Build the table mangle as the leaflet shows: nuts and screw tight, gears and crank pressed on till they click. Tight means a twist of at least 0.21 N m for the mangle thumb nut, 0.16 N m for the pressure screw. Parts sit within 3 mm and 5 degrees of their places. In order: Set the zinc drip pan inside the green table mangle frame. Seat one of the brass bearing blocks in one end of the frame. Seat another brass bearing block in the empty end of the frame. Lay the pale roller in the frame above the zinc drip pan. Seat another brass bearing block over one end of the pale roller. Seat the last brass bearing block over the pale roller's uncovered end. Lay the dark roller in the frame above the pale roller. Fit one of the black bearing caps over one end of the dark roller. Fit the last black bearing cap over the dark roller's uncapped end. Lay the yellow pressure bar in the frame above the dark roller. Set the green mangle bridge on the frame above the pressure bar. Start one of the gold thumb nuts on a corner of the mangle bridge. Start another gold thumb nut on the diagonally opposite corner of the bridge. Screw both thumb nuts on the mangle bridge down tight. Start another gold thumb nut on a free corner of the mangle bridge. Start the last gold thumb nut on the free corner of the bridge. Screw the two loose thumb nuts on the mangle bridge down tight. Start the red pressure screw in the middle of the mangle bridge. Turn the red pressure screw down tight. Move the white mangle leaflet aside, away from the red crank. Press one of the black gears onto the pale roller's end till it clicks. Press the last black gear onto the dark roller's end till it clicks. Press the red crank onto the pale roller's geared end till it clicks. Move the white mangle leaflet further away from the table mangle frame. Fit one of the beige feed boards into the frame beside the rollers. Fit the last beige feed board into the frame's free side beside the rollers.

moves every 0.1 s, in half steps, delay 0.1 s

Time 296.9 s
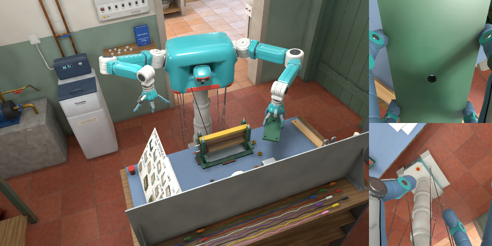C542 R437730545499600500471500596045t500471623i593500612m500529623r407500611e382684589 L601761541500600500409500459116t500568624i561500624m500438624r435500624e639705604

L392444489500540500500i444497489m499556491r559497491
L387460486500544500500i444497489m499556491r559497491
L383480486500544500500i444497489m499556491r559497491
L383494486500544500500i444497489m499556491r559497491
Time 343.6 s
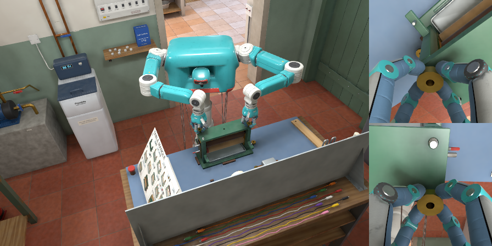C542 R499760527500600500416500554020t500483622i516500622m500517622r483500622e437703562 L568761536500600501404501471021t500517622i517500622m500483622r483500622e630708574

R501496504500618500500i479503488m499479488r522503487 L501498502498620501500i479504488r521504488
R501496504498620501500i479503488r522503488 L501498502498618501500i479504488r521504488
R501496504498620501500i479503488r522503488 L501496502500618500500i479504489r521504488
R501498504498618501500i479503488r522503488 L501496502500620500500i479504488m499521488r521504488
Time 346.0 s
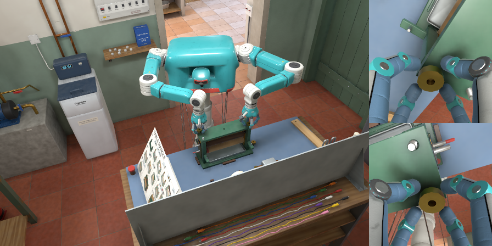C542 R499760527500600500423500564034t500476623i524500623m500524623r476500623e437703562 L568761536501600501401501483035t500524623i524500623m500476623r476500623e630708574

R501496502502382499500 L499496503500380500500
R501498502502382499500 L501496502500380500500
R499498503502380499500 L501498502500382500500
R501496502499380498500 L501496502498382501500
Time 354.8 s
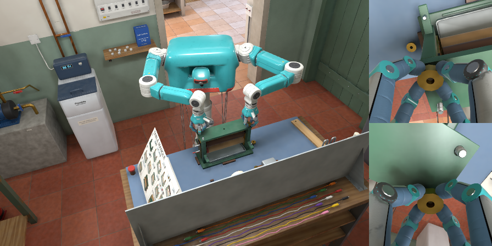C542 R499760527500600500401500511020t500483622i517500622m500517622r483500622e437705562 L568761536500600501427501432020t500517622i517500622m500483622r483500622e630708574

R501496504498620501500t500514493i480500489m500479488r521500488 L501496502500620500500e502494499
R501496504498620501500t500514492i479500488m500478487r522500487 L501496502500620500500
R501496502498618501500 L501496502500620500500
R501496502500618500500t500515492 L501496502500620500500
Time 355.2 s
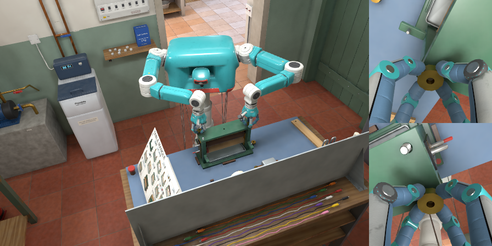C542 R499760527500600500446501584020t500483622i517500622m500517622r483500622e436705562 L568761536501600501401501514020t500517622i517500622m500483622r483500622e630708574

R501496502500620500500t500512494i482500490m500481490r519500490 L501496502500620500500
R501496502499620503500t500510495i485499492m500485492r515499492 L501496502500620500500
R501496504499620503500e503486501 L501496502500620500500
R501496504498620501500 L501496502500620500500
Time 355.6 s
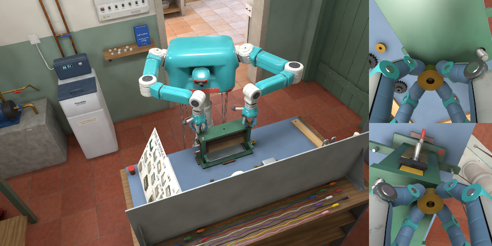C542 R499760527500600500531500595020t500483622i517500622m500517622r483500622e437704562 L568761536501600500449500586020t500517622i517500622m500483622r483500622e630708574

R501496502498620501500 L501496502500618500500
R501496502498620501500t500507497i489500495m500489495r511500495 L501496502500618500500t500490495i484500492m500515492r515500492e500494500
R501496502498620501500t500502499i497500499m500497499r503500499 L501496502500620500500t500497499i495500498m500505498r505500498
R501496502500598500500t500499500i501500500m500501500r499500500 L501496502500598500500t500501500i501500500m500499500r499500500
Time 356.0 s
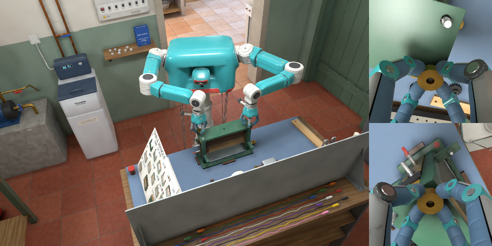C542 R499760527500600499593500536021t500483622i517500622m500517622r483500623e437702562 L568761536500600500533500594021t500517622i517500622m500483622r483500622e630708574

R501496502500512500500t500498500i502500500m500502500r498500500 L501496504500512500500t500502500i502500500m500498500r498500500
R501498502500426500500t500497500i503500500m500503500r497500500 L499496504500428500500t500503500i503500500m500497500r497500500
R501498502502388499500t500497500i503500500m500503500r497500500 L499496503500388500500t500503500r497500500
R501498502502382499500m500503500 L501498502500380500500i502500500m500498500
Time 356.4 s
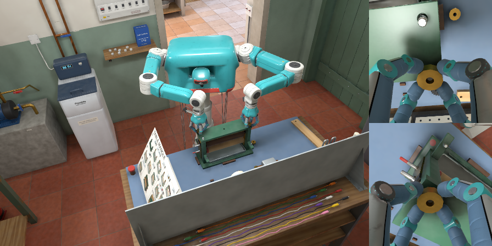C542 R499760527500600499597500523026t500480623i520500623m500519623r480500623e437701562 L568761536500600500547500588026t500519622i520500623m500480623r481500623e630708575

R501496502502380499500i502500500r498500500 L501498502500380500500r498500500
R499496504500380500500t500499500i502500500m500502500r498500500 L501498502500380500500t500502500i502500500m500498500r498500500
R499498503500380500500t500499500i502500500m500502500r498500500 L499496503500380500500i502500500m500498500r498500500
R499498503502380499500t500498500 L499496503498382501500r498500500e502492499
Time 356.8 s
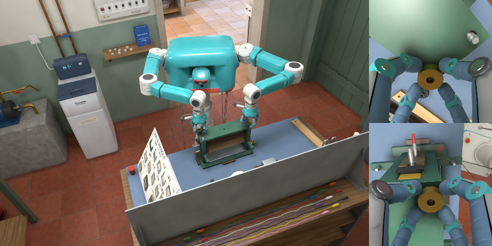C542 R499760527500600500544500590031t500478623i522500623m500522623r478500623e437702562 L568761536500600500461500592030t500522623i522500623m500478623r478500623e630708574

R501498502502380499500 L501498502498382501500i502500500
R501498502502380499500m500501500 L501498502500380500500t500501501m500499501
R501496502502380499500 L501498502500380500500
R501496502501382497500 L499496503500380500500
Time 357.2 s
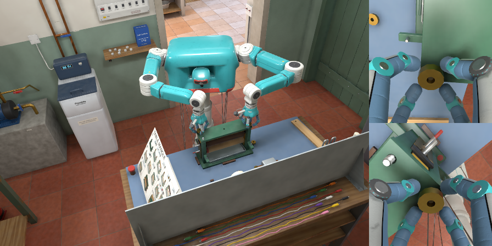C542 R499760527500600500458500591034t500476623i524500623m500524623r476500623e437703562 L568761536501600500404500528033t500523623i524500623m500477623r476500623e630708574

R499496503501382497500i501500500 L499498503500380500500
R499496503499380498500 L501498502500380500500
R501498502500380500500 L501496502498382501500
R501498502502380499500 L501496504498382501500
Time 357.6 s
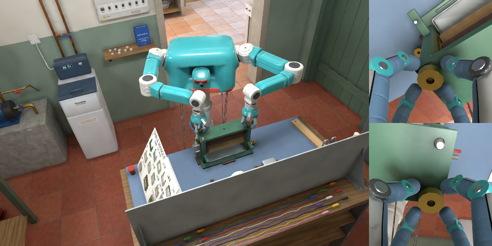C542 R499760527500600500403500525035t500476623i524500623m500524623r476500623e437704562 L568761536500600501418501443035t500524623i524500623m500476623r476500623e630708574

R501498502502380499500 L501498504500380500500
R499496503501382497500 L501498502500380500500e502494499
R499496503500382500500 L498496501500380500500
R501496502500380500500 L499496503500380500500
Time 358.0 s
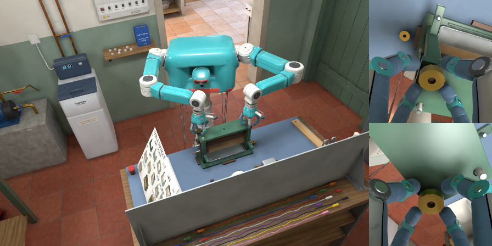C542 R499760527500600501419501441035t500476623i524500623m500524623r476500623e437705562 L568761536500600501492501400035t500524623i524500623m500476623r476500623e630708574

R501498502502380499500 L501498502500380500500
R501498502502380499500 L501498502498382501500
R499498503502380499500 L501498502498382501500
R501496502502380499500t500504500i496500500m500496500r505500500 L499496503500380500500t500494500i496500501m500506500r504500501
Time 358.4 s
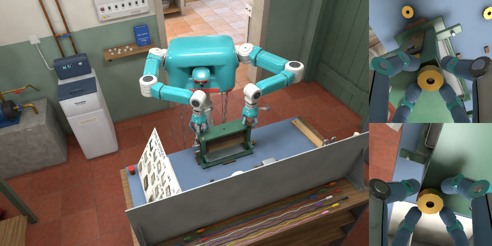C542 R499760527500600500495500400035t500476623i524500623m500524623r476500623e437705562 L568761536500600500572500430035t500524623i524500623m500476623r476500623e630707575

R501496502502382499500t500509500i491500500m500492500r508500500 L499496503500380500500i489500501r510500501
R501498502502392499500t500504499i493500498m500493498r507500498 L499496503500392500500t500494499i490500500r510500500e502494499
R499498503500434500500t500502500i498500500m500497500r503500500 L501498502501434502500t500494499i494500499m500506499r506500499
Rt500499500i496500500m500498500r499500500 Lt500496498i494500496m500506497r506500496
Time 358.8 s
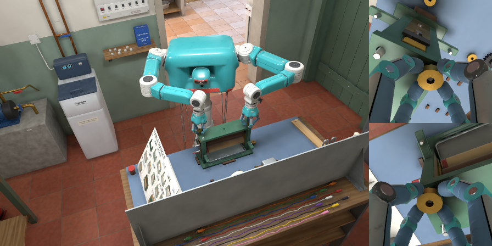C542 R499760527499600500572501431024t500481623i519500623m500519623r481500623e437705562 L568761536500600500600500509025t500519623i518500624m500481624r482500624e630707574

R501496502500496500500t500506498i493500497m500493497r508500497 L501498502500496500500t500490495i484500491m500515492r515500491
Rt500512495i483500492m500483492r518500491 Lt500484491i476500486m500523487r524500486
Rt500515493i480500489m500480489r522500488 Lt500484491i476500485m500523486r524500485
Rt500511495i484500492m500485492r517500492 Li476500486m500523487r524500486
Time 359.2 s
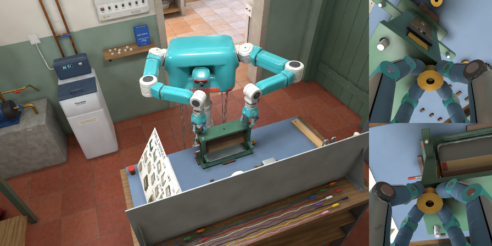C542 R499760527499600500579501439022t500482622i517500622m500517622r482500623e437705562 L568761536500600500598500519021t500517623i517500623m500483623r483500623e630707575

hold
Ri485500492 L501494502
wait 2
R501496504500550500500 L499494503500550500500
R501496504498598501500 L499494503500598500500
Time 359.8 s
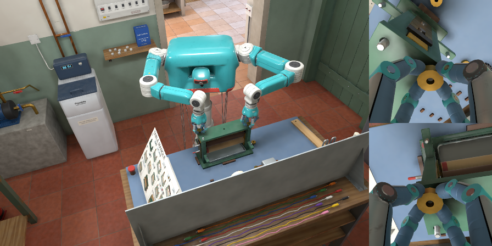C542 R499760527499600500576501435021t500482622i517500622m500517622r483500623e437705562 L568761536500600500599500515020t500517622i517500623m500483622r483500623e630707575

R499496504498618501500 L499494503500618500500
R499496504498620501500 L499494503498618501500
R501496504498620501500 L499494503498620501500
R501496504498620501500t500512494i483500491m500483491r519500490 L501494502500620500500
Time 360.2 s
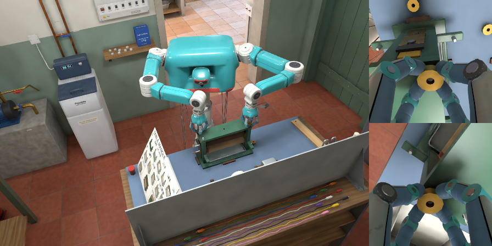C542 R499760527500600501500501400021t500483622i517500622m500517622r482500623e437705562 L568761536499600500576501435020t500517622i517500623m500483622r483500623e630708574

R499496504498618501500t500513493i481500489m500480489r521500488 L501494502500620500500
R501496504498618501500t500515492i479500488m500478488r523500487 L499494503500620500500
R501496504498620501500e497508499 L499494503498618501500
R501496504498620501500 L499494503498618501500
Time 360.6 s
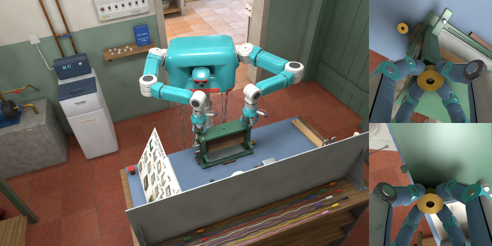C542 R499761527500600501423500437020t500483622i517500622m500517622r483500623e437704562 L568761536500600501497501400020t500517622i517500623m500483622r483500623e630708574

R501496504498620501500 L501494502500620500500
R501496504498620501500 L501494502500620500500
R501496504498620501500 L501494502500620500500
R501496504498620501500 L501494502498620501500e502492499
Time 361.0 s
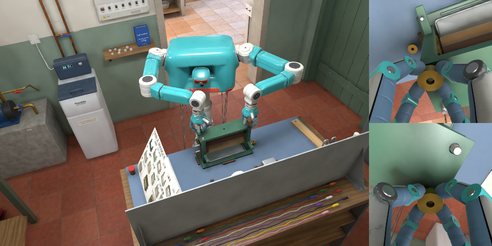C542 R499761527500600500402500520020t500483622i517500622m500517622r483500623e437705562 L568761536500600501421501439020t500517622i517500623m500483622r483500623e630708574

R501496504498618501500 L499494503498620501500
R501496504498618501500 L499494503500620500500
R501496504498620501500 L501494502499620498500
R501496504498620501500 L501494502500618500500
